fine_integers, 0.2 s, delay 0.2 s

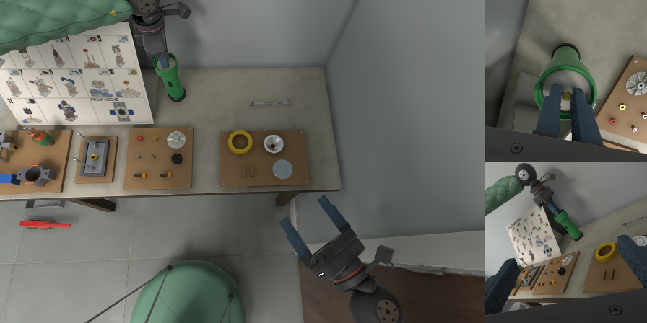R 411 -341 236, 82 57 -7, 49 -76 -43, 110. L 817 27 171, 0 0 -100, -97 -24 0, 12. Camera 332 -200 789, 31 -1 -95, 5 -100 2
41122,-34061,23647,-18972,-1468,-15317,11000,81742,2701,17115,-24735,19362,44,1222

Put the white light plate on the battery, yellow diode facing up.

41131,-34048,23646,-18972,-1481,-15328,11000,81756,2724,15642,-24744,19360,31,856
